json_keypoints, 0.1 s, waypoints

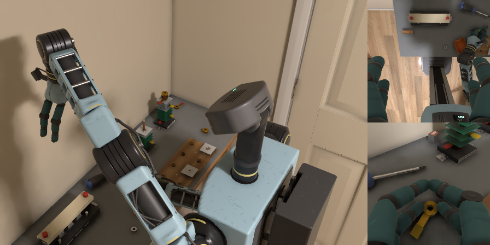R 523 -206 28, 69 -52 -50, -60 -80 0, 0, tips 19 -6 130, 19 7 130, -19 19 132, -19 -15 131. L 505 120 514, 0 0 -100, 0 -100 0, 112, tips 19 66 131, 19 -66 131, -19 -66 131, -19 66 131. Base. Camera -214 786 1302, 38 -67 -64, -86 -51 3
{"right": {"points": [439.8, -143.2, 87.3, 529.1, -197.7, 27.7, 517.1, -213.7, 27.7], "thumb": [18.6, -6.1, 130.3], "index": [18.6, 7.2, 130.4], "middle": [-18.6, 19.3, 131.5], "ring": [-18.6, -14.8, 131.2]}, "left": {"points": [504.8, 120.2, 633.6, 504.8, 54.3, 513.6, 504.8, 186.0, 513.6], "thumb": [18.6, 66.1, 131.0], "index": [18.6, -66.1, 131.0], "middle": [-18.6, -66.1, 131.0], "ring": [-18.6, 66.1, 131.0]}, "base": [0.0, 0.0, 0.000]}

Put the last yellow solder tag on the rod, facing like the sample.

{"right": {"points": [441.7, -147.4, 111.2, 531.2, -201.3, 51.4, 519.4, -217.4, 51.5], "thumb": [18.6, -3.5, 129.5], "index": [18.6, 3.9, 129.3], "middle": [-18.6, 12.6, 129.7], "ring": [-18.6, -9.1, 129.3]}, "left": {"points": [505.4, 120.4, 633.4, 505.4, 54.6, 513.4, 505.4, 186.3, 513.5]}, "base": [0.1, 0.2, 0.000]}
